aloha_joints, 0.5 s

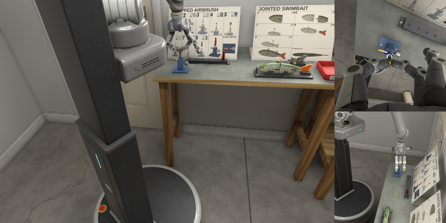R joints -49 46 -28 111 25 36 28, 512 209 942, 1 -5 -100, 78 -62 4, 3, tips 0 -15 157, 30 95 176, 0 11 160, -30 94 177. Torso joints 907. Base. Camera -343 -645 1471, 51 60 -62, 73 -68 -7
[-0.861, 0.808, -0.485, 1.941, 0.438, 0.635, 0.483, 0.02, 0.000, -0.015, 0.157, 0.030, 0.095, 0.176, 0.000, 0.011, 0.160, -0.030, 0.094, 0.177, 0.907, 0.000, 0.000, 0.000]

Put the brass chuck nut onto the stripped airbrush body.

[-1.030, 0.921, -0.730, 1.914, 0.682, 0.848, 1.274, 0.00, 0.000, -0.008, 0.154, 0.030, 0.095, 0.176, 0.000, 0.003, 0.156, -0.030, 0.094, 0.177, 0.907, 0.000, 0.000, 0.000]
